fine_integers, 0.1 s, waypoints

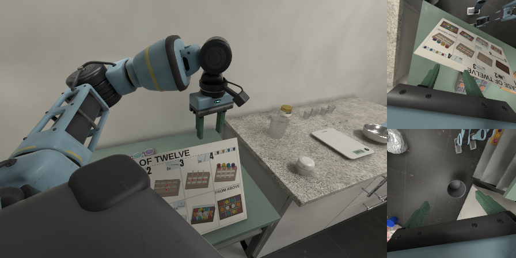R 330 -302 250, -1 1 -100, 0 100 1, 110. L 408 279 325, 0 0 -100, -94 34 1, 55. Base. Head 42 35. Camera 91 58 601, 61 55 -57, 67 -74 0
32997,-30225,24965,49,-31303,-204,11000,40752,27946,32519,17993,-25728,-81,5525,0,0,0,7339,6095

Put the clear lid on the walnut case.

32970,-30124,25055,49,-31315,-205,11000,37799,25039,27868,18024,-25667,116,5525,-36,-4,2,7245,6128
